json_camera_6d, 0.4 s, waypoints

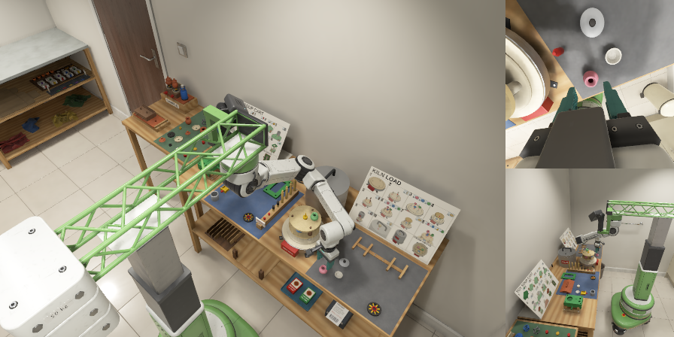R 318 411 1579, 3 70 71, 54 58 -61, 51. Base. Camera 2305, -4 -71 -71
{"arm": {"position": [0.318, 0.411, 1.579], "rotation": [0.839, -0.405, 0.362, 0.542, 0.582, -0.606], "gripper": 0.051}, "base": [0.000, 0.000, 0.000]}

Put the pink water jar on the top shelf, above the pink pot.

{"arm": {"position": [0.321, 0.459, 1.624], "rotation": [0.834, -0.415, 0.362, 0.549, 0.575, -0.606], "gripper": 0.051}, "base": [0.000, 0.000, 0.000]}
